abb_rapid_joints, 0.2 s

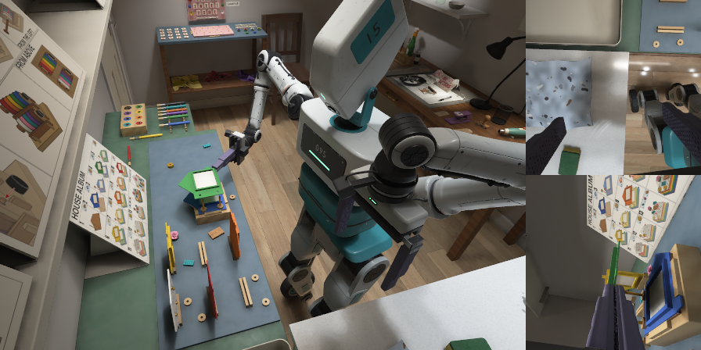R joints 26 104 -95 121 60 62 -96, 350 -334 136, 84 54 0, 1 -3 -100, 1. L joints 12 135 20 107 -36 102 -153, 287 334 403, 0 0 -100, 0 -100 0, 128. Torso joints 387. Base. Camera 634 570 912, -36 -67 -65, -89 45 3
T_ROB_R: MoveAbsJ [26.3,103.6,-94.9,121.5,60.4,62.2,-96.0], vmax, fine, tool0;
T_ROB_R: g_MoveTo 1.2;
T_ROB_L: MoveAbsJ [11.9,135.3,20.0,107.3,-36.1,101.7,-153.2], vmax, fine, tool0;
T_ROB_L: g_MoveTo 128.0;
Set_torso [386.5];
Set_base [0.0,0.0,0.0];

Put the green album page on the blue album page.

T_ROB_R: MoveAbsJ [25.3,102.5,-96.9,121.5,61.5,63.9,-97.5], vmax, fine, tool0;
T_ROB_R: g_MoveTo 0.0;
